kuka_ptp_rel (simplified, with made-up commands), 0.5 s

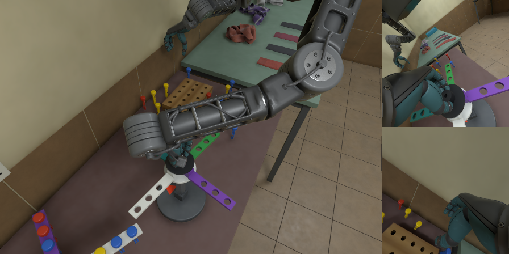R joints -30 12 -28 135 -41 -97 78, 282 -210 249, 0 0 -100, 57 -82 0, 60, tips 15 9 124, 21 84 125, 4 84 125, -12 85 122. L joints 48 36 -50 57 84 -106 -130, 509 321 250, 0 0 -100, 81 59 0, 26, tips 16 -26 124, 24 -67 126, 7 -67 125, -10 -42 56. Torso joints 573. Base. Camera 661 676 797, -31 -60 -74, -90 45 2

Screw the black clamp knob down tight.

R: PTP_REL {A1 0.03, A2 0.00, A3 0.05, A4 0.00, A5 0.03, A6 0.00, A7 -0.03}
L: PTP_REL {A1 0.67, A2 -0.73, A3 -0.49, A4 -1.33, A5 -0.49, A6 -0.99, A7 -1.72}
L: GRIP(11.2)
L: SET_thumb({thumb_x -0.7, thumb_y 6.5, thumb_z 2.6})
L: SET_index({index_x 0.4, index_y -3.7, index_z 0.8})
L: SET_middle({middle_x -0.2, middle_y -3.8, middle_z 1.2})
L: SET_ring({ring_x 0.0, ring_y -1.0, ring_z 0.1})
